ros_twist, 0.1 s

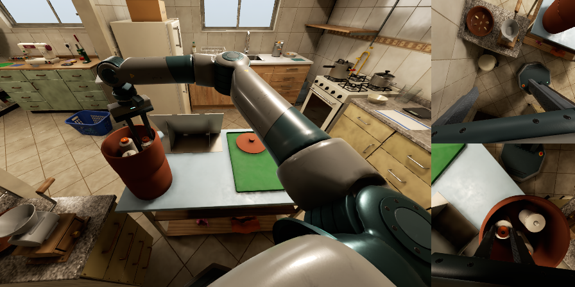R 662 -20 294, 0 0 -100, -19 98 0, 36. L 366 484 500, 0 0 -100, 0 -100 0, 128. Base. Head -31 43. Camera 126 -40 688, 63 -38 -68, -51 -86 0

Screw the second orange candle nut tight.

right_twist: {linear: {x: 0.000, y: 0.000, z: 0.000}, angular: {x: 0.00, y: 0.00, z: 0.00}}
right_gripper: {position: 0.000}
left_twist: {linear: {x: 0.000, y: 0.000, z: 0.000}, angular: {x: 0.00, y: 0.00, z: 0.00}}
left_gripper: {position: 0.128}
cmd_vel: {linear: {x: 0.000, y: 0.000}, angular: {z: 0.00}}
head: {pan: 0.00, tilt: 0.00}
